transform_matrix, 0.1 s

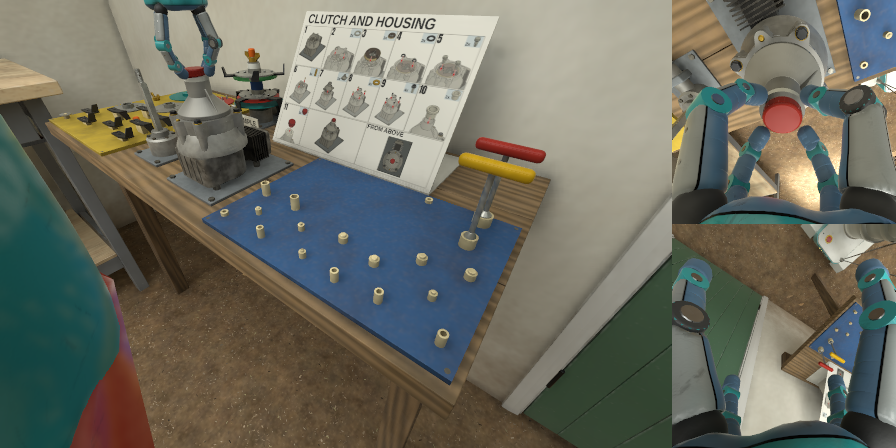R 383 -249 1301, 0 0 -100, 0 100 0, 126, tips 0 -73 123, 72 0 123, 0 72 123, -72 0 123. L 328 608 1000, 0 1 -100, 48 -87 -1, 39, tips 0 26 123, 26 0 123, 0 -27 123, -26 0 123. Base. Head 47 37. Camera 135 64 1088, 54 58 -61, 73 -68 0
right matrix: -1.000 0.000 -0.001 0.383 0.000 1.000 0.000 -0.249 0.001 0.000 -1.000 1.301; gripper: 0.126; thumb: 0.000 -0.073 0.123; index: 0.072 0.000 0.123; middle: 0.000 0.072 0.123; ring: -0.072 0.000 0.123
left matrix: 0.875 0.484 -0.002 0.328 0.484 -0.875 0.013 0.608 0.005 -0.012 -1.000 1.000; gripper: 0.039; thumb: 0.000 0.026 0.123; index: 0.026 0.000 0.123; middle: 0.000 -0.027 0.123; ring: -0.026 0.000 0.123
base: 0.000 0.000 0.000
head: 0.823 0.653

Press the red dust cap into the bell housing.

left matrix: 0.875 0.484 -0.002 0.328 0.484 -0.875 0.013 0.608 0.005 -0.012 -1.000 1.004; gripper: 0.040; index: 0.027 0.000 0.123; ring: -0.027 0.000 0.123
head: 0.822 0.652
